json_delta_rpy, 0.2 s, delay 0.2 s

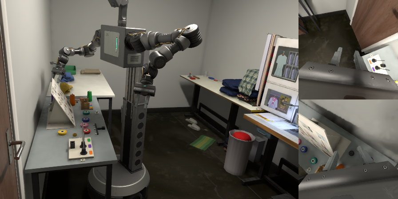R 402 -464 218, 45 31 -84, 46 -88 -7, 61. L 296 620 344, 50 39 -77, 62 -78 0, 38. Base. Camera 976 1501 750, -61 -73 -31, -78 61 9

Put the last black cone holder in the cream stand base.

{"right": {"position": {"x": -5.9, "y": 3.1, "z": -43.5}, "rotation": {"roll": -1.8, "pitch": 0.9, "yaw": 0.2}, "grip": 0.51}, "left": {"position": {"x": -0.3, "y": 0.3, "z": 0.9}}}
